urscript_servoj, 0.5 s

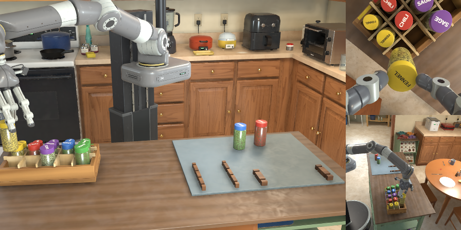R joints 64 63 -44 45 11 100 -132, 205 -725 225, 5 1 -100, 99 13 5, 38, tips 0 -33 175, 30 95 176, 0 28 177, -30 94 176. Torso joints 885. Base. Camera 1414 -1100 660, -69 63 -35, 67 74 0
servoj([1.1118, 1.0953, -0.7725, 0.7917, 0.1860, 1.7428, -2.3086])
rq_move(191)
set_thumb([0.000, -0.033, 0.175])
set_index([0.030, 0.095, 0.176])
set_middle([0.000, 0.028, 0.177])
set_ring([-0.030, 0.094, 0.176])
set_torso([0.885])
set_base([0.000, 0.000, 0.0000])

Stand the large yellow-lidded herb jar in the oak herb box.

servoj([1.1045, 1.1311, -0.7448, 0.8438, 0.2357, 1.6351, -2.2866])
rq_move(216)
set_thumb([0.000, -0.019, 0.171])
set_middle([0.000, 0.006, 0.170])
